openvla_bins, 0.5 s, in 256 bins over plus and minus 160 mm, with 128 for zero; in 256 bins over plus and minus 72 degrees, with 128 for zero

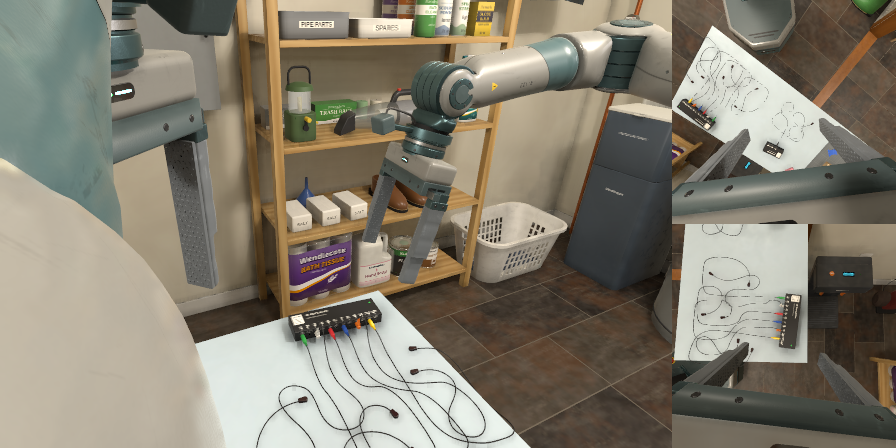R 83 47 679, -26 91 31, -33 -39 86, 128. L -130 67 283, -1 89 45, -32 42 -85, 128. Camera 1293, 2 -89 -45

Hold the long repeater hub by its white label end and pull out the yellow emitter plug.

128 126 131 130 128 128 255 128 128 128 128 128 128 255
